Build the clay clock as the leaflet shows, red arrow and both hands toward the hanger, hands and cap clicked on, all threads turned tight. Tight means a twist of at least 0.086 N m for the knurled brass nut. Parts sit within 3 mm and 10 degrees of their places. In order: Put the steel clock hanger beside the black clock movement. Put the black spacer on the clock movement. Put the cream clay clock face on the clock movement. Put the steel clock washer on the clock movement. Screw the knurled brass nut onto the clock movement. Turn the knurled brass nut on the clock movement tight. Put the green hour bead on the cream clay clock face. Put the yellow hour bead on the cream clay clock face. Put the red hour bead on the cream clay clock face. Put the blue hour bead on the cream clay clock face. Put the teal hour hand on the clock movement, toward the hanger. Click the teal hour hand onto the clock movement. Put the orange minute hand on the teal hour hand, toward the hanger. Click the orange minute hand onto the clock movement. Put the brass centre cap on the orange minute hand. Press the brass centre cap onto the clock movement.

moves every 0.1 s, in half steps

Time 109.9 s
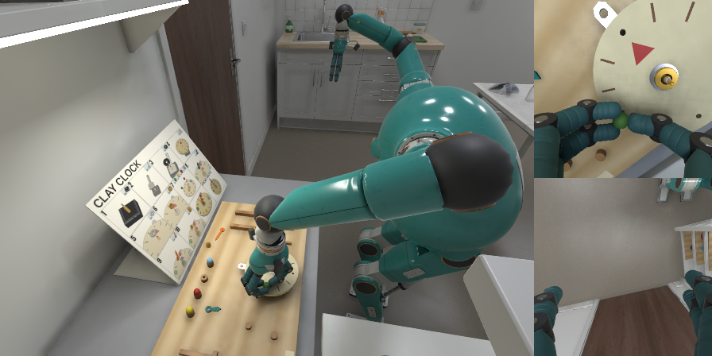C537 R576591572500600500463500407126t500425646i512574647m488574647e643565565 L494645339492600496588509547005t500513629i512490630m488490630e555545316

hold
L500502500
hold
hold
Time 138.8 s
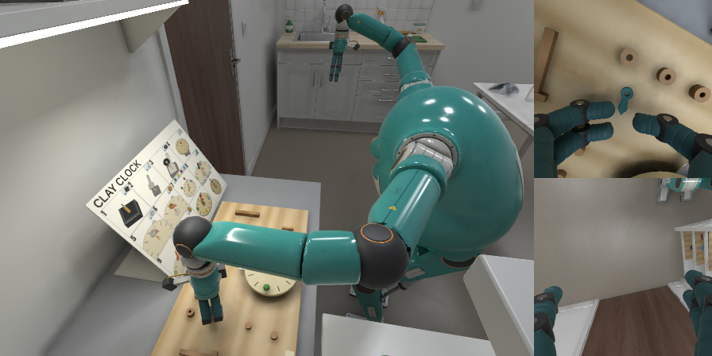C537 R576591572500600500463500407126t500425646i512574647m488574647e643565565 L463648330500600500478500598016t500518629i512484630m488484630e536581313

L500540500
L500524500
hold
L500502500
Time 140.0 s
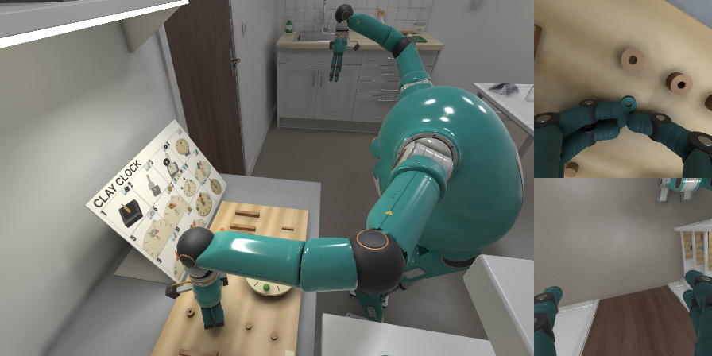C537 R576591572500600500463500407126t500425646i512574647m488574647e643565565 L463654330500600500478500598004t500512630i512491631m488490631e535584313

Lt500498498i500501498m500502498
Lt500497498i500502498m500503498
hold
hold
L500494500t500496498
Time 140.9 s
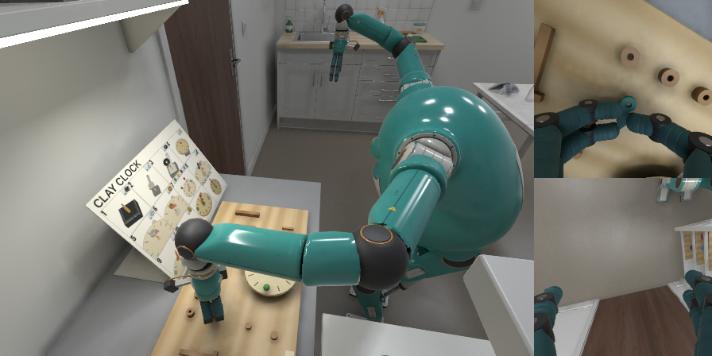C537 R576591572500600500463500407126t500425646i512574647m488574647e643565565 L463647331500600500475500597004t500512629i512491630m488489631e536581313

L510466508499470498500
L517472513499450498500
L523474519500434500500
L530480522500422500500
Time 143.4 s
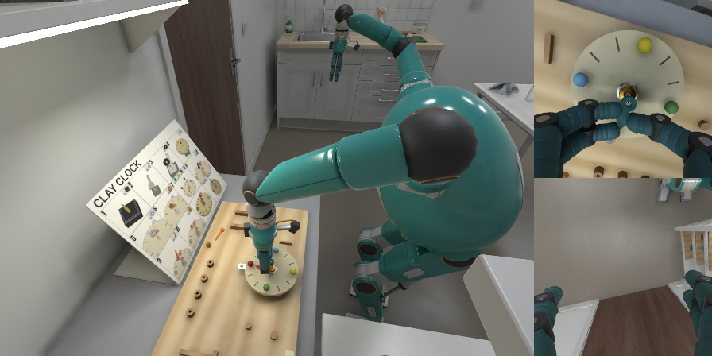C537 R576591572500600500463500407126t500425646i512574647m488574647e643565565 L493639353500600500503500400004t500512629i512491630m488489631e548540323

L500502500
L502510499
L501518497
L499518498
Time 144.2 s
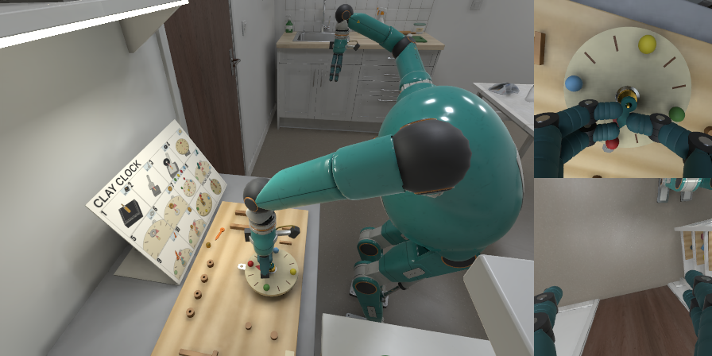C537 R576591572500600500463500407126t500425646i512574647m488574647e643565565 L493643353500600500502500400004t500512629i512491630m488490631e547543322

hold
hold
hold
Lt500498499i500501500m500502499
Lt500501500i500501500m500501500
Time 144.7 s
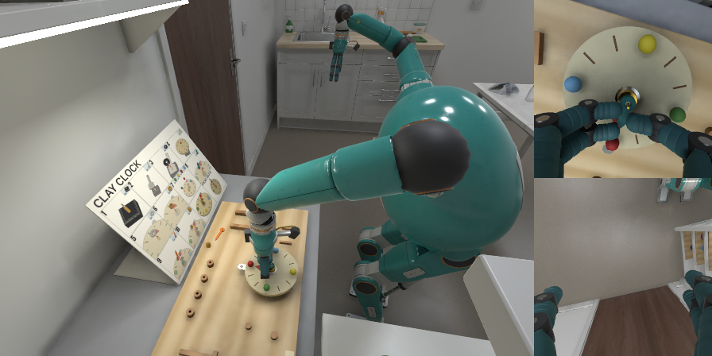C537 R576591572500600500463500407126t500425646i512574647m488574647e643565565 L493644353500600500502500400004t500512629i512491630m488490631e547543322

Lt500502500i500498500m500498500
Lt500503500i500497500m500497500
Lt500504500i500495500m500495500
Lt500504500i500494500m500495500
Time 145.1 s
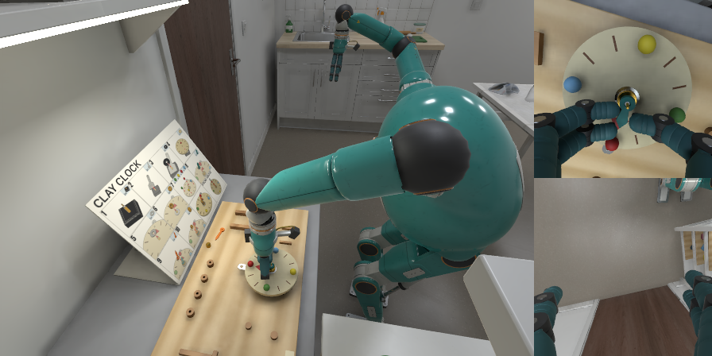C537 R576591572500600500463500407126t500425646i512574647m488574647e643565565 L493644353500600500502500400011t500515629i512488630m488487631e547543322

hold
hold
hold
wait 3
L502492499
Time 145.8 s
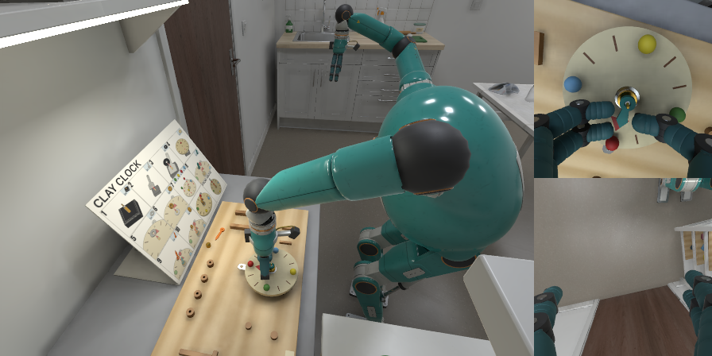C537 R576591572500600500463500407126t500425646i512574647m488574647e643565565 L493644353500600500502500400016t500517629i512484630m488484631e547543322

L506488499
L512490497
L514498496
L510500497
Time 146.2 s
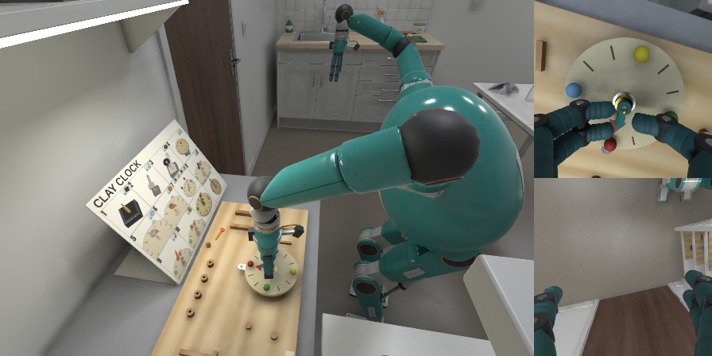C537 R576591572500600500463500407126t500425646i512574647m488574647e643565565 L495642352500600500502500400016t500517629i512484630m488484631e549540323

hold
L500500500
Lt500495500i500504500m500504500
Lt500494500i500505500m500505500
Li500505500m500505500
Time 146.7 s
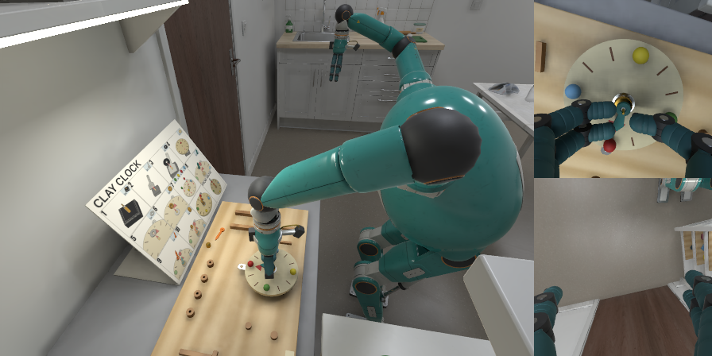C537 R576591572500600500463500407126t500425646i512574647m488574647e643565565 L495642352500600500502500400012t500515629i512486630m488485631e549540323

Lt500500499i500501500m500501500
Lt500496497i500504498m500504498
Lt500500499i500501499m500502499
Lt500495497i500505497m500505497
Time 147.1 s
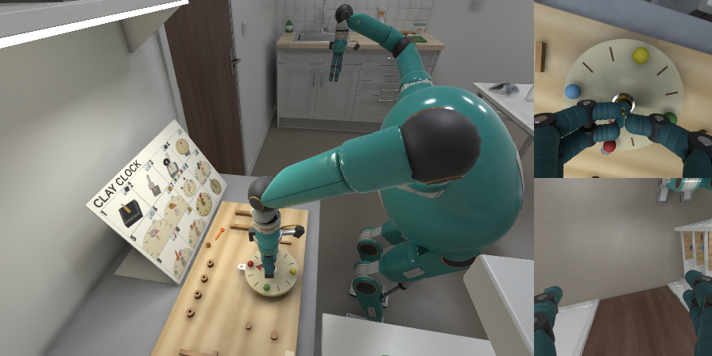C537 R576591572500600500463500407126t500425646i512574647m488574647e643565565 L495642352500600500502500400003t500510627i512490629m488490630e549540323

Lt500500502i500500501m500500501
Lt500498500i500502500m500502500
L500504500t500503503i500498502m500498502
L500510500t500501501i500499501m500499501
L500512500
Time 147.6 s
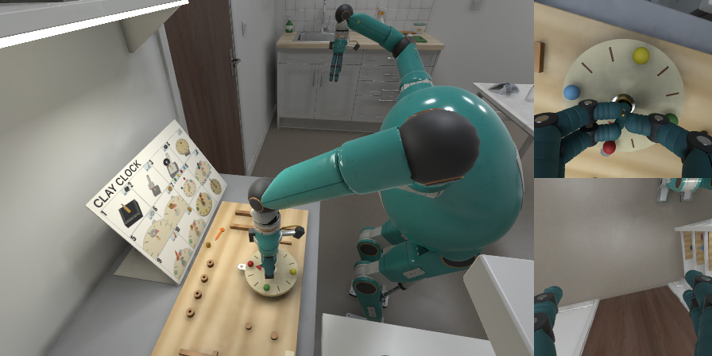C537 R576591572500600500463500407126t500425646i512574647m488574647e643565565 L495643352500600500502500400002t500510629i512491630m488491630e549541323

L500512500
L500514500t500500501
L500516500
L499516498t500501503i500499503
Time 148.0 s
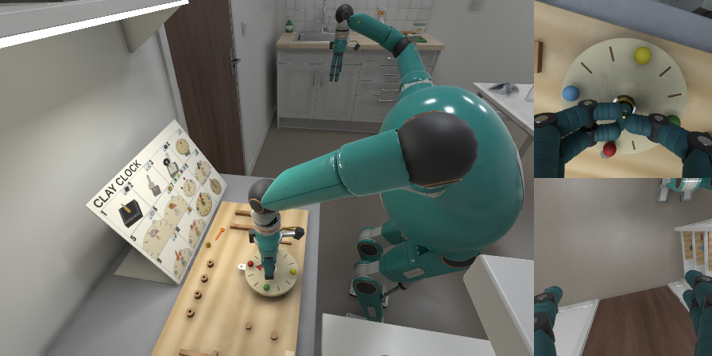C537 R576591572500600500463500407126t500425646i512574647m488574647e643565565 L495644352500600500502500400002t500510628i512491629m488491630e548541323

Lt500501501i500499501m500501500
L501506497t500498500i500501501m500502499
L501498497i500501500m500503499
L500492500t500500501i500499501m500500499
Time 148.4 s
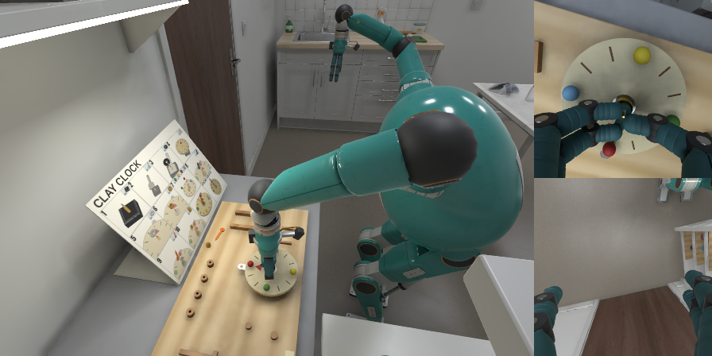C537 R576591572500600500463500407126t500425646i512574647m488574647e643565565 L495643352500600500502500400000t500509628i512492629m488493629e548541323

L500488500t500506501i500494501m500494501
L500490500t500510502i500491502m500490502
hold
hold
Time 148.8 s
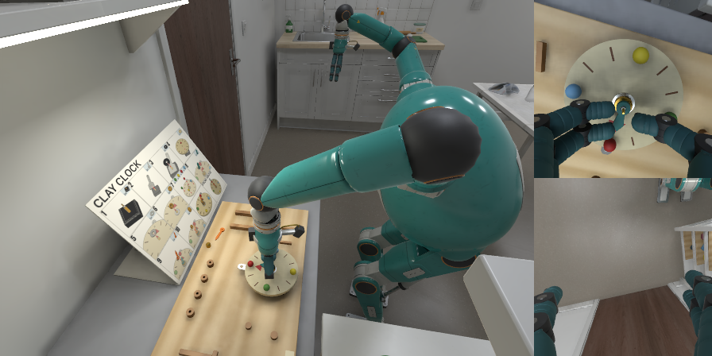C537 R576591572500600500463500407126t500425646i512574647m488574647e643565565 L495642352500600500502500400016t500517630i512484631m488484631e549540323

Li500498500
L498500501
L490502503m500499500
L483504503
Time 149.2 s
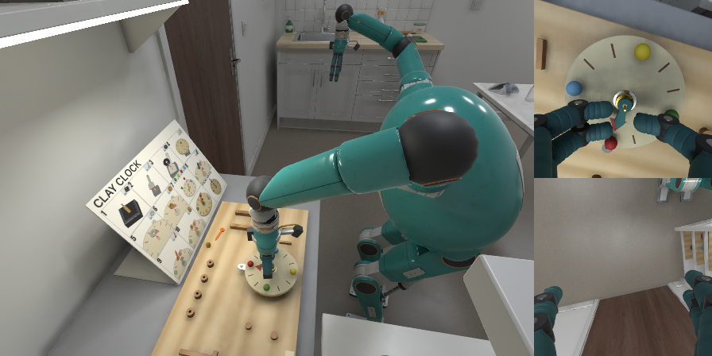C537 R576591572500600500463500407126t500425646i512574647m488574647e643565565 L494642352500600500502500400019t500519630i512483631m488483631e548541323

L485510502
L494512501
L500508500
hold
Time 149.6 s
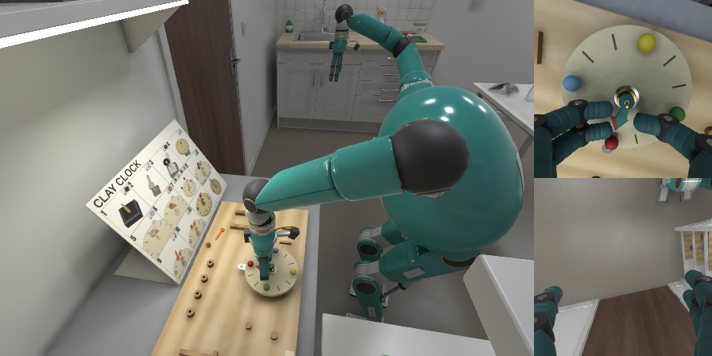C537 R576591572500600500463500407126t500425646i512574647m488574647e643565565 L492644353500600500502500400019t500519630i512483631m488483631e547543322

hold
Lt500495500i500504500m500505500
Li500505500
Lt500495500i500505500m500505500
Lt500496500i500505500m500506500
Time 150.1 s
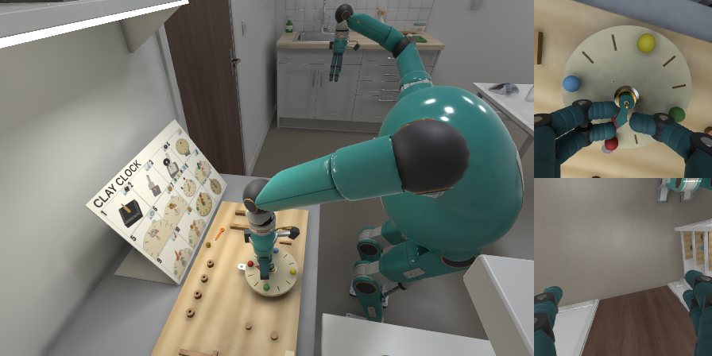C537 R576591572500600500463500407126t500425646i512574647m488574647e643565565 L492644353500600500502500400010t500514630i512487631m488487631e547543322

Li500505500m500505500
Lt500497500i500505500m500506500
Lt500496500i500505500m500500499
Lt500500499i500502500
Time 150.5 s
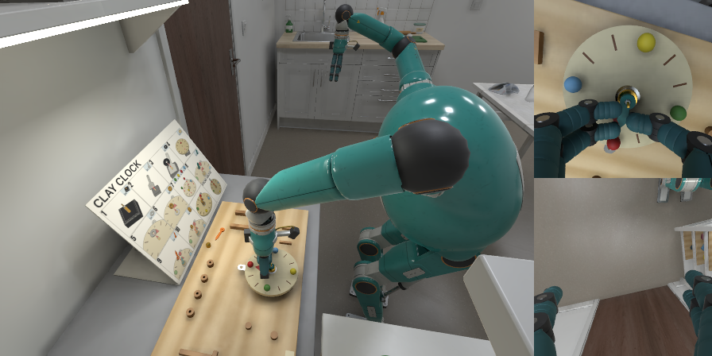C537 R576591572500600500463500407126t500425646i512574647m488574647e643565565 L492644353500600500502500400004t500511630i512491631m488490632e547543322

Lt500499498i500502499m500503498
Lt500498498i500503498
Lt500499499i500502498
L500500500
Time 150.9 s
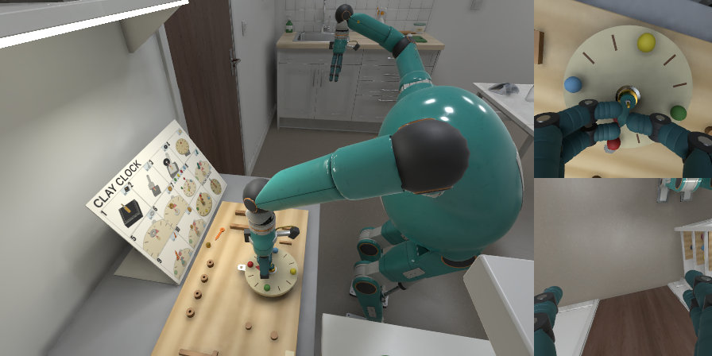C537 R576591572500600500463500407126t500425646i512574647m488574647e643565565 L492644353500600500502500400004t500512630i512491631m488490631e547543322

L500498500t500498499
hold
L499496498
hold
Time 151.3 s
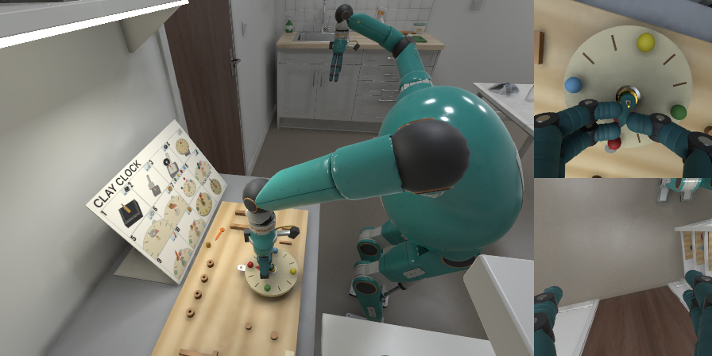C537 R576591572500600500463500407126t500425646i512574647m488574647e643565565 L492643353500600500502500400004t500512630i512491631m488491631e547543322

L500498500
hold
hold
L500502500
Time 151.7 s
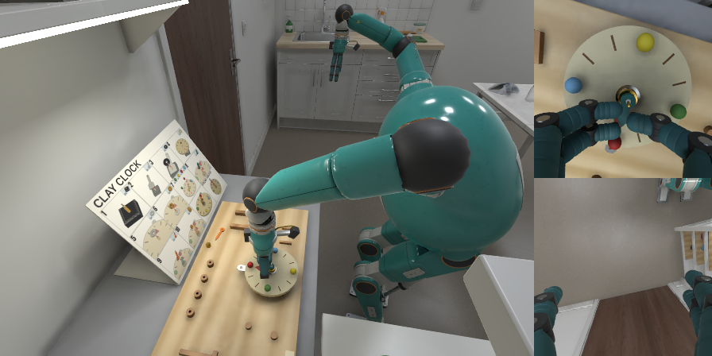C537 R576591572500600500463500407126t500425646i512574647m488574647e643565565 L492643353500600500502500400004t500512630i512491631m488491631e547543322

L500504500
Lt500499500i500501500m500501500
Lt500501500i500499500m500499500
Lt500503500i500498500m500498500
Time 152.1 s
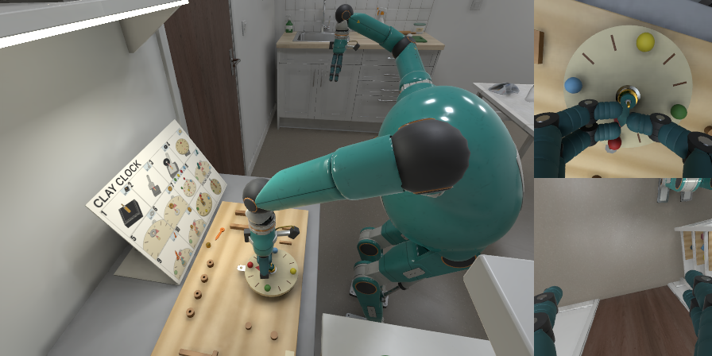C537 R576591572500600500463500407126t500425646i512574647m488574647e643565565 L492644353500600500502500400004t500512630i512491631m488491631e547543322

Lt500504500i500496500m500496500
Lt500505500i500493500m500493500
hold
hold
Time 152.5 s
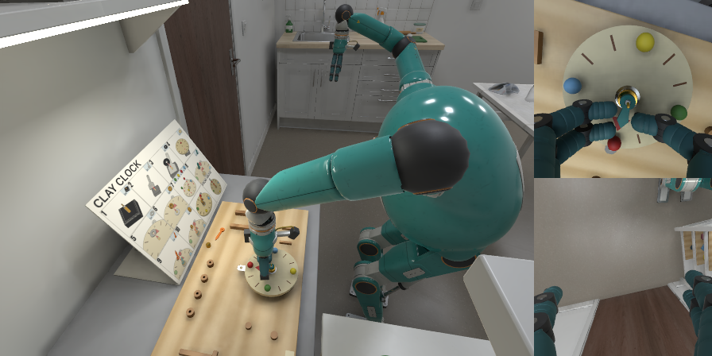C537 R576591572500600500463500407126t500425646i512574647m488574647e643565565 L492644353500600500502500400013t500516630i512486631m488486631e546543322

Lt500500499m500499499
hold
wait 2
L496484505
L490470511500504500500
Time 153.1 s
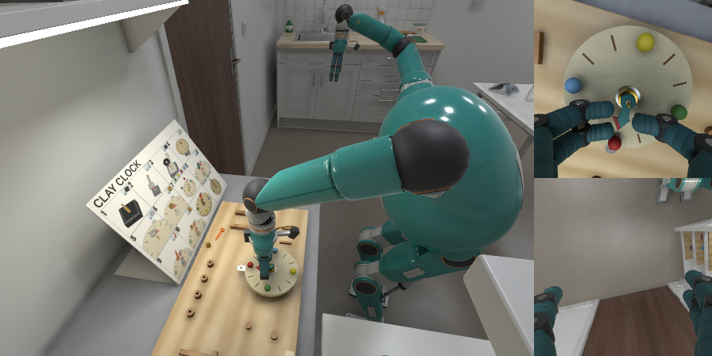C537 R576591572500600500463500407126t500425646i512574647m488574647e643565565 L492643353500600500502500400016t500517629i512484631m488484630e547543322

L478472525500520500500
L468486536500536500500
L465496535500546500500e467546492
L469500533500550500500e466528509
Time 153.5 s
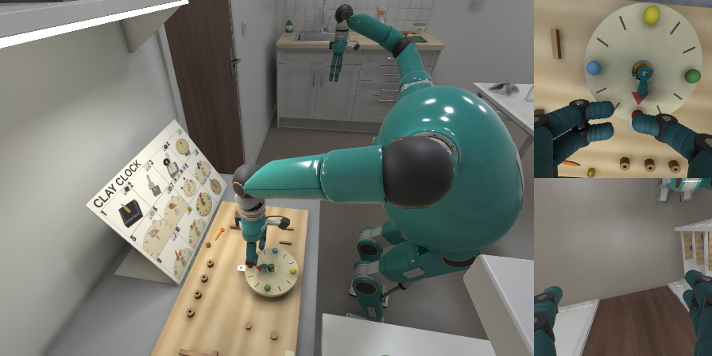C537 R576591572500600500463500407126t500425646i512574647m488574647e643565565 L486639359500600500480500402016t500517629i512484631m488484630e542549321

L469502533500554500500e467502530
L464502541500564500500
L459504548502574499500
L456506550502580499500
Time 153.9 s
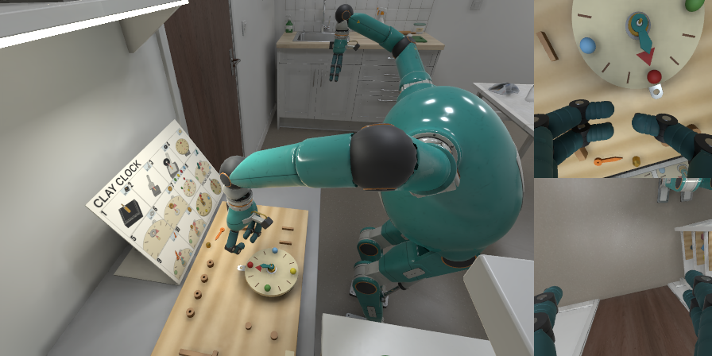C537 R576591572500600500463500407126t500425646i512574647m488574647e643565565 L480639366500600500444500417016t500517629i512484631m488484630e534548331

L453508550503582501500
L453506550501582502500
L456506550501582502500
L457506549500584500500e466526540
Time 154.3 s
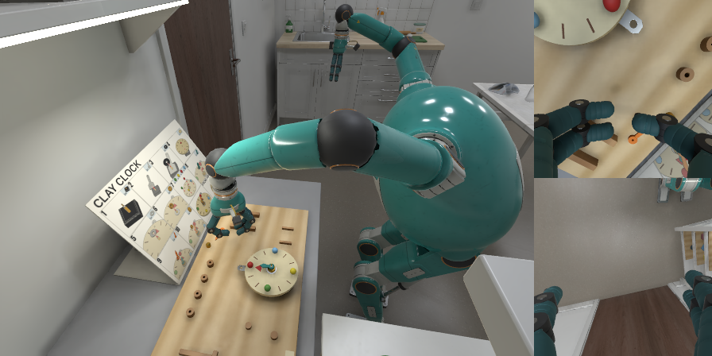C537 R576591572500600500463500407126t500425646i512574647m488574647e643565565 L469640378500600500404500471016t500517629i512484631m488484630e525548343

L460506546502584499500e467538530
L464506536503578501500e474530527
L469504530501574502500e480520529
L478500525501556502500
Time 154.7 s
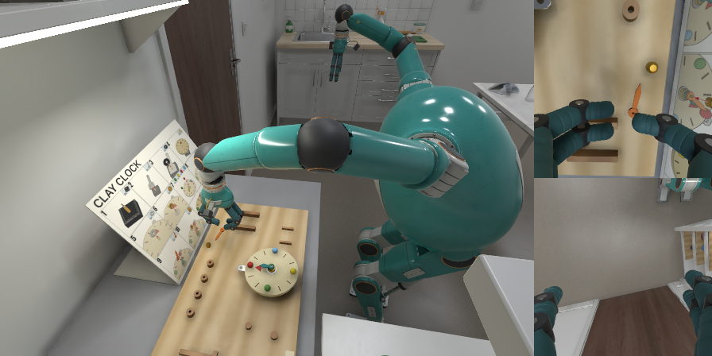C537 R576591572500600500463500407126t500425646i512574647m488574647e643565565 L461641386500600500404500529016t500517629i512484631m488484630e519555350

L485502518500536500500
L491502508500518500500
L495500503
hold
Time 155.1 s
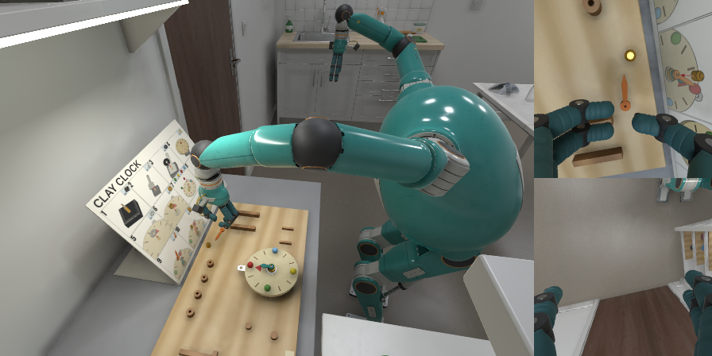C537 R576591572500600500463500407126t500425646i512574647m488574647e643565565 L458641389500600500411500545016t500517629i512484631m488484630e518556353

hold
L500518496500498500500
L498538492500496500500
L496552493500496500500
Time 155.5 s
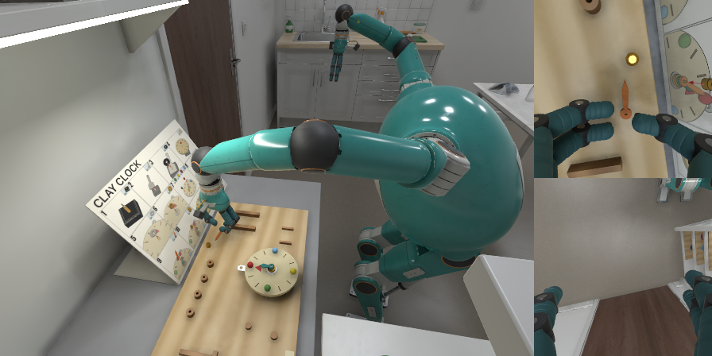C537 R576591572500600500463500407126t500425646i512574647m488574647e643565565 L458647388501600500410501543016t500517629i512484631m488484630e517558354

L497552495
L499540498
L500522500
L500508500
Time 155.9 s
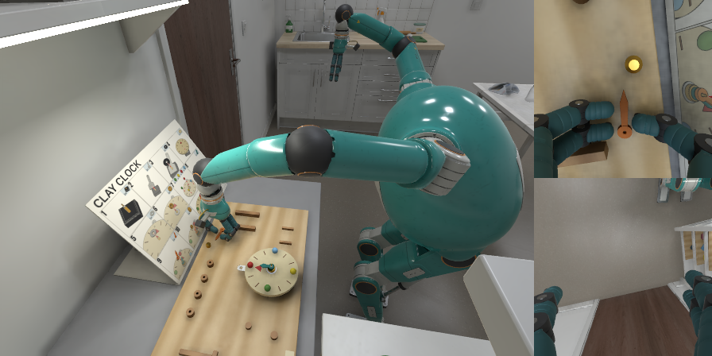C537 R576591572500600500463500407126t500425646i512574647m488574647e643565565 L458653388500600500410500543016t500517629i512484630m488484630e515561355

hold
Lt500500501m500500501
Lt500496501i500504501m500504501
Lt500495501
Li500505500m500505500
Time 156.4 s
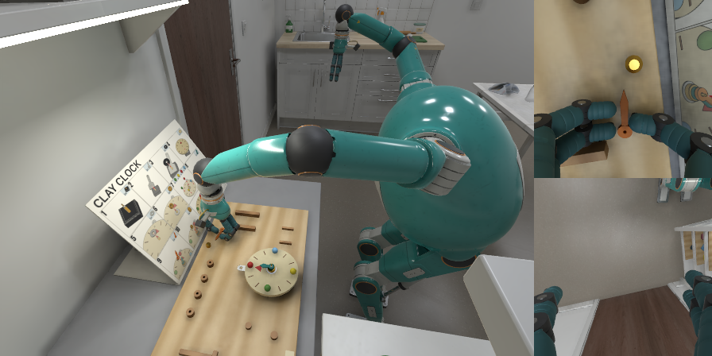C537 R576591572500600500463500407126t500425646i512574647m488574647e643565565 L458653388500600500410500543011t500514629i512486631m488486631e515561355

Lt500497500i500505500m500505500
Lt500497500i500505500m500505500
Li500505500m500505500
Lt500502500i500502500m500502500
Lt500500499i500501499m500501499
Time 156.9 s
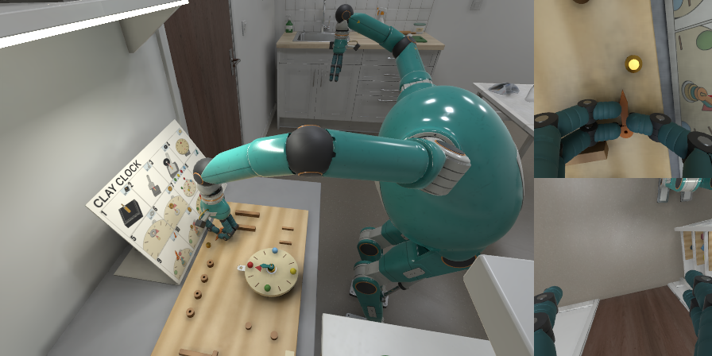C537 R576591572500600500463500407126t500425646i512574647m488574647e643565565 L458653388500600500410500543004t500512630i512490631m488491631e516561355

Lt500497498i500502498m500502498
Li500501499m500501499
hold
Li500502499m500502499
Lt500496498i500503499m500503499
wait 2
L502498499e499506494
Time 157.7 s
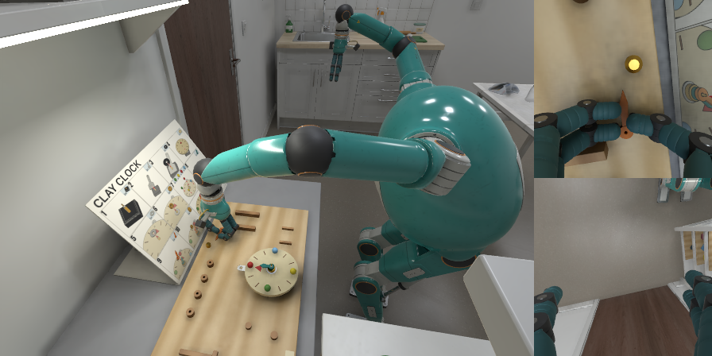C537 R576591572500600500463500407126t500425646i512574647m488574647e643565565 L458654388500600500410500543004t500512629i512490630m488491630e515561355

L501488497
L501468497
L506450494500506500500
L521446478500522500500t500497499
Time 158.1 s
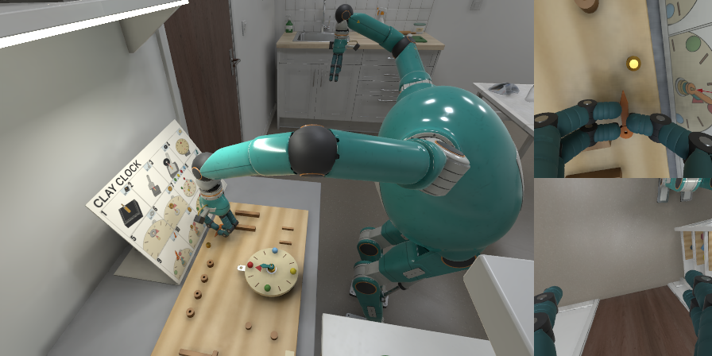C537 R576591572500600500463500407126t500425646i512574647m488574647e643565565 L458647387500600500410500544004t500512629i512491630m488491630e517559352

L539448460500542500500
L553462444500558500500i500502499
L561478435500568500500m500502499
L566492432501574497500
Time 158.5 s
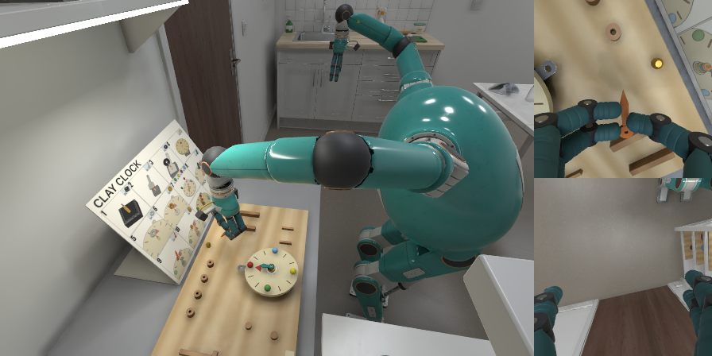C537 R576591572500600500463500407126t500425646i512574647m488574647e643565565 L469639376499600500434500575004t500512629i512491630m488491630e526555336

L568498431501576497500t500496498i500503499m500503499
L566500432499574498500t500496497
L566500432500574500500
L560502438500574500500t500495497i500504498m500504498
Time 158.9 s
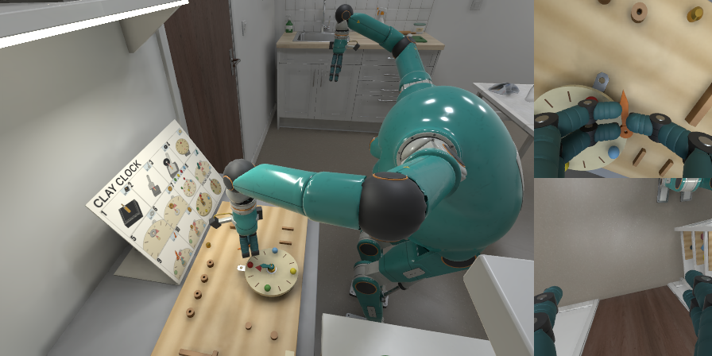C537 R576591572500600500463500407126t500425646i512574647m488574647e643565565 L482639363499600500478500598004t500512629i512491630m488491631e540562316

L552502447499570498500
L537500461499556498500
L524500474501538497500e529518478
L513500487499520498500
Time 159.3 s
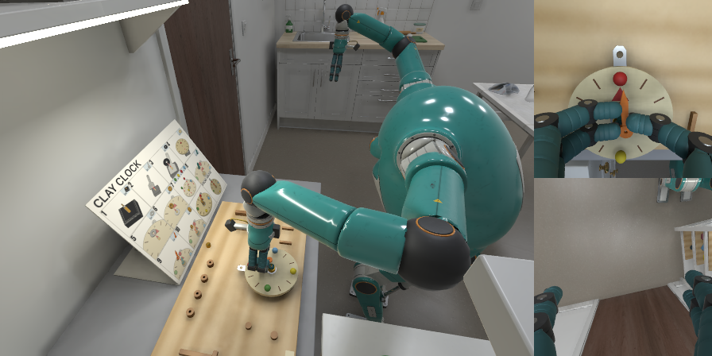C537 R576591572500600500463500407126t500425646i512574647m488574647e643565565 L491639353499600500523500597004t500512629i512491630m488491631e550571306

hold
hold
hold
L499504498502496499500
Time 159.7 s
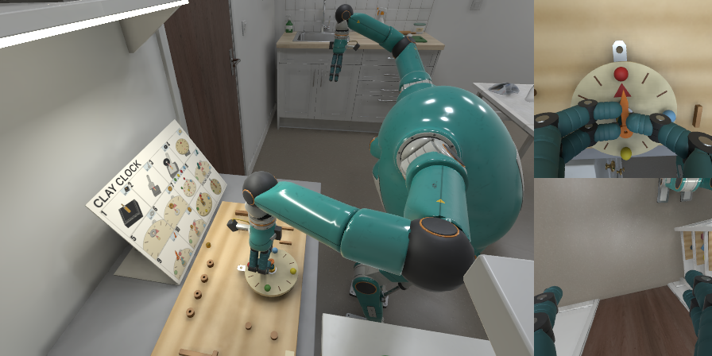C537 R576591572500600500463500407126t500425646i512574647m488574647e643565565 L493639352500600500529500596004t500512629i512491630m488491631e550571306

L500510496
L500512496500496500500
L499510498
hold
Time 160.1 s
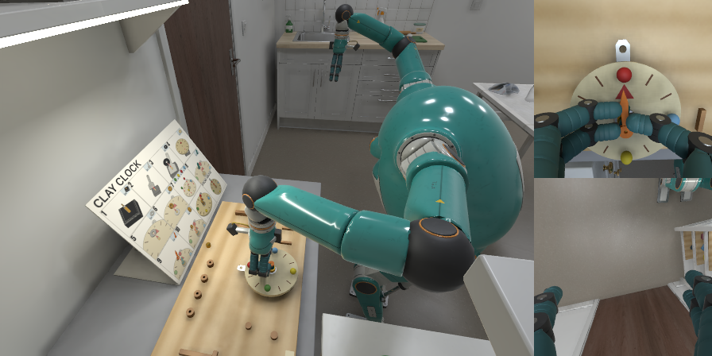C537 R576591572500600500463500407126t500425646i512574647m488574647e643565565 L493641351500600500526500597004t500512629i512491631m488491630e550571306

hold
hold
L500504500
L500508500t500497498i500503499m500503499
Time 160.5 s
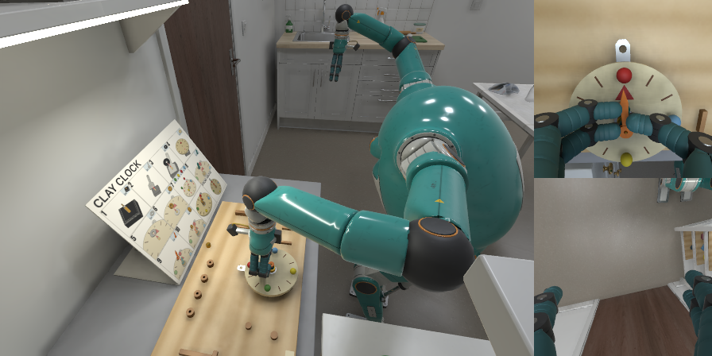C537 R576591572500600500463500407126t500425646i512574647m488574647e643565565 L493642351500600500526500597004t500512629i512491631m488491631e550571306

Lt500499500i500501500m500501500
Lt500501500i500499500m500499500
Lt500502500i500498500m500498500
Lt500504500i500496500m500496500
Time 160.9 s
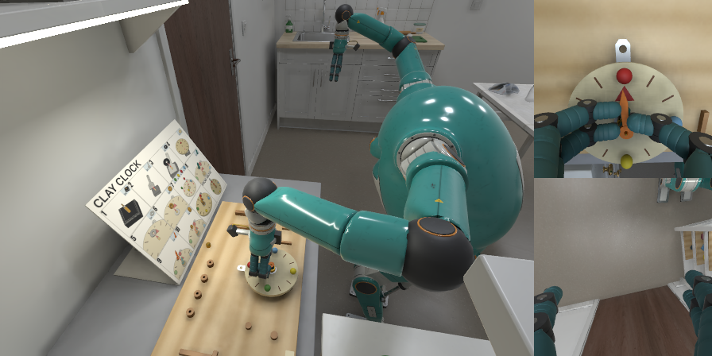C537 R576591572500600500463500407126t500425646i512574647m488574647e643565565 L492642351500600500526500597005t500512629i512490631m488490631e550571306

Lt500505500i500494500m500494500
hold
hold
hold
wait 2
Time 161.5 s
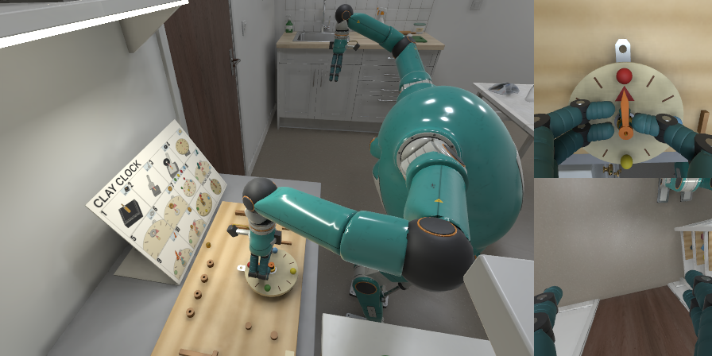C537 R576591572500600500463500407126t500425646i512574647m488574647e643565565 L493642351500600500526500597016t500517629i512484631m488484631e550571306

hold
L502492499
L504486500
L510490501
L514498501
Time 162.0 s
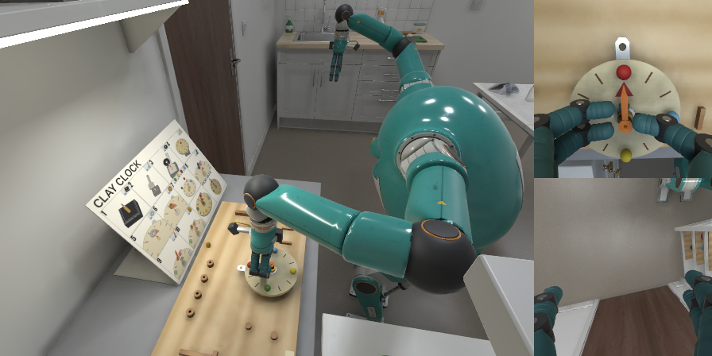C537 R576591572500600500463500407126t500425646i512574647m488574647e643565565 L493640351500600500526500597016t500517629i512484631m488484631e551572305

hold
hold
L500500500
Lt500494500i500505500m500505500
hold
